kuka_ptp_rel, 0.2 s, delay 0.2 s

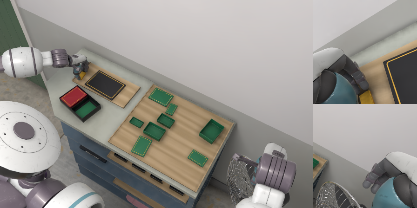R joints 46 95 18 103 94 -88 14, 565 -591 1317, 0 0 -100, 100 0 0, 76, tips 22 10 153, 30 107 155, 6 106 155. L joints 104 77 -87 109 51 -59 60, 712 478 896, -1 1 -100, -96 -28 0, 49, tips 21 -23 153, 30 -92 154, 6 -93 155. Torso joints 430. Base. Camera 6 -549 2267, 47 33 -81, 61 -79 3

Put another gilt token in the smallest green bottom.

R: GRIP(76.0)
L: GRIP(42.6)
L: SET_thumb({thumb_x -0.3, thumb_y -5.8, thumb_z 0.3})
L: SET_index({index_x 0.0, index_y 3.2, index_z 0.0})
L: SET_middle({middle_x 0.0, middle_y 4.3, middle_z 0.3})
